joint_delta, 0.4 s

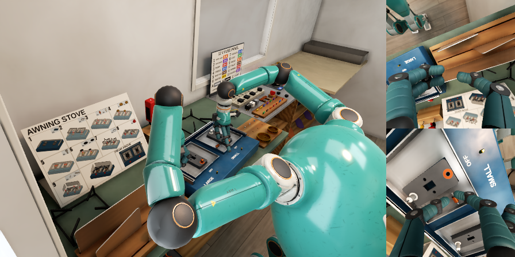R joints 133 41 -85 98 -74 84 102, 462 23 104, 1 0 -100, -95 30 -1, 52, tips 0 -11 143, 12 14 145, -12 104 128. L joints 144 120 -83 125 -62 109 115, 331 391 224, 0 0 -100, 25 97 0, 20, tips 0 19 129, 12 -18 131, -12 -18 131. Torso joints 348. Base. Camera -137 725 752, 62 -56 -55, -64 -76 5

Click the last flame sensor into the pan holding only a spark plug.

R505468502478501500511501t500500500i500500500m500501499 L500500500500500500501501t500500500i500500500m500500500 B500500500
